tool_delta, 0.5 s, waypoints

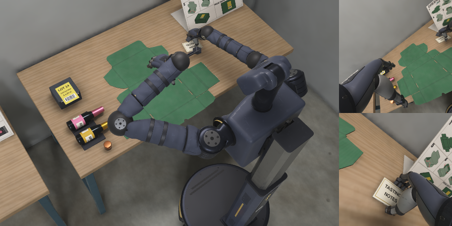R 194 1706 1495, 0 100 1, -42 -1 91, 68, tips 16 3 124, 21 86 125, 4 86 125, -12 81 122, -28 83 109. L 27 1315 988, 0 100 0, 60 0 -80, 96, tips 15 12 123, 21 -106 124, 4 -106 125, -13 -107 122, -28 -104 102. Base. Camera 2502, 3 86 52, 100 -4 0

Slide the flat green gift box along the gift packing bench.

R500500501500500500517t499494500i500511500m500511500r500516500l500514497 L500500500 B500500500
